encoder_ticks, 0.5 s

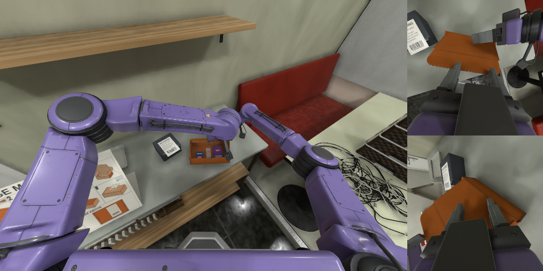R joints 73 24 98 50 -29 -84 3, 620 -60 115, -11 75 -65, 52 -51 -68, 56. L joints 111 8 73 97 -72 -89 120, 504 -58 217, 45 2 -89, 6 -100 0, 66. Torso joints 830. Base. Camera 126 1 683, 65 0 -76, 0 -100 0
2880,2319,3164,2620,1722,1098,2078,56,3305,2136,2883,3146,1225,1032,3419,66,830,0,0,2048

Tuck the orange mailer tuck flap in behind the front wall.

2881,2309,3163,2603,1724,1089,2077,56,3272,2099,2802,3205,1053,1073,3552,66,830,0,0,2048
